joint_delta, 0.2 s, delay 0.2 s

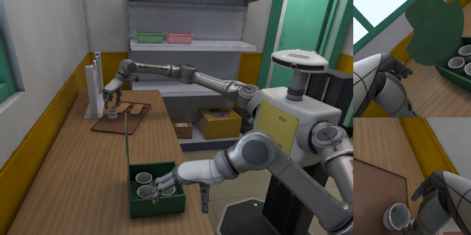R joints 72 78 -59 64 104 -62 -33, 735 -596 96, 9 -15 -98, 86 52 0, 40, tips 12 12 134, 16 89 136, 7 48 80, -11 44 71. L joints 55 66 -23 115 73 -76 25, 672 282 178, 18 -10 -98, -86 46 -21, 104, tips 9 10 133, 25 -112 135, 6 -113 135, -11 -113 131. Torso joints 507. Base. Camera 863 694 619, -34 -84 -43, -93 36 4

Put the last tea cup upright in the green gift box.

R463498503516498535500503t500498500i500503500m500500500r500500500 B500500500
